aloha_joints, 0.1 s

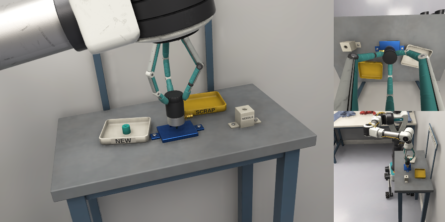R joints 106 19 -95 86 -79 89 103, 527 46 952, 0 1 -100, -80 59 0, 37, tips 0 -24 198, 24 13 199, -19 14 198. Torso joints 285. Camera 304 -680 1294, 24 86 -45, 95 -31 -9
[1.858, 0.326, -1.660, 1.504, -1.385, 1.553, 1.805, 0.21, 0.000, -0.024, 0.198, 0.024, 0.013, 0.199, -0.019, 0.014, 0.198, 0.285]

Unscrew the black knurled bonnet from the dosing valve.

[1.834, 0.330, -1.625, 1.511, -1.413, 1.577, 1.184, 0.12, 0.000, 0.003, 0.189, -0.014, -0.013, 0.182, 0.015, -0.005, 0.183, 0.285]
